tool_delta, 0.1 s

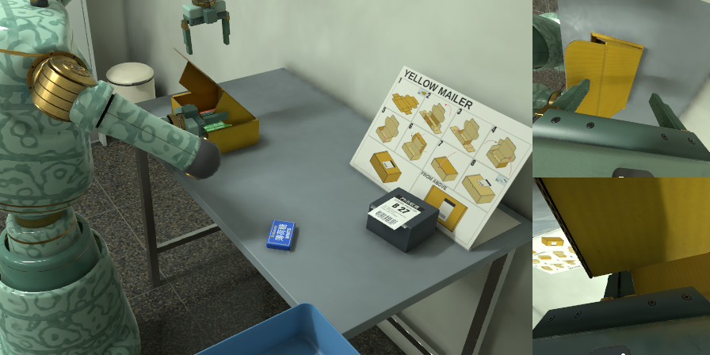R -97 750 1403, 89 -3 46, -46 -5 88, 2. L -147 610 1556, 6 100 4, 86 -8 51, 105. Base. Camera 864, 2 56 83, 100 -3 0

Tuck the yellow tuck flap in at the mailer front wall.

R501500501501501500498 L499485529511500499500 B500500500
